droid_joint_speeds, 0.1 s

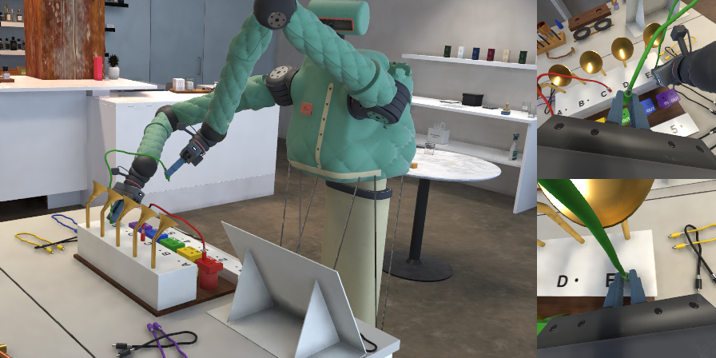R joints 52 59 -74 112 -148 53 -125, 792 -304 139, 64 11 -76, 18 -98 1, 12. L joints 122 -4 -134 121 -137 60 -71, 664 -163 311, 74 -15 -66, -47 -82 -34, 12. Torso joints 790. Base. Camera 1687 1411 780, -66 -71 -25, -74 67 6

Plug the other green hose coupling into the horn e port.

[0.00, 0.00, 0.00, 0.00, 0.00, 0.00, 0.00, 0.75, 0.00, 0.00, 0.00, 0.00, 0.00, 0.00, 0.00, 1.00, 0.000, 0.000, 0.000, 0.00]
